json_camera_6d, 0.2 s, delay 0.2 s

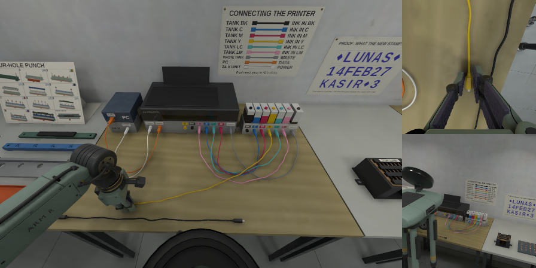R -244 235 546, 0 71 71, 16 70 -70, 17. Base. Head 0 45. Camera 570, 0 -71 -71
{"arm": {"position": [-0.244, 0.235, 0.546], "rotation": [0.987, -0.114, 0.115, 0.162, 0.698, -0.697], "gripper": 0.017}, "base": [0.000, 0.000, 0.000], "head": [0.000, 0.787]}

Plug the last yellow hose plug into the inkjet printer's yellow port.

{"arm": {"position": [-0.244, 0.237, 0.548], "rotation": [0.987, -0.114, 0.115, 0.162, 0.698, -0.697], "gripper": 0.000}, "base": [0.000, 0.000, 0.000], "head": [0.000, 0.786]}
